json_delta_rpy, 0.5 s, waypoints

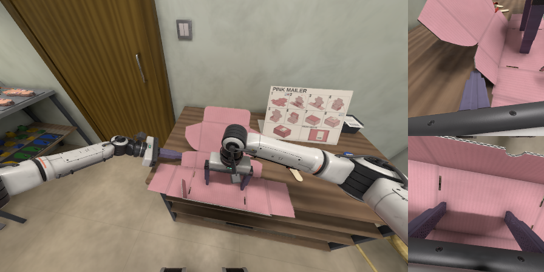R 422 -83 694, 2 0 -100, 16 99 0, 128. L 552 101 708, 18 -86 -47, -98 -21 0, 0. Base. Head 0 43. Camera 152 0 1208, 73 0 -68, 0 -100 0

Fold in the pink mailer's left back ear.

{"right": {"position": {"x": -7.1, "y": -1.5, "z": -16.7}, "rotation": {"roll": 0.4, "pitch": 1.0, "yaw": 0.0}}, "left": {"position": {"x": -63.0, "y": -17.2, "z": 20.7}, "rotation": {"roll": 0.0, "pitch": 0.1, "yaw": -0.1}}, "head": {"pan": 0.3, "tilt": 0.1}}
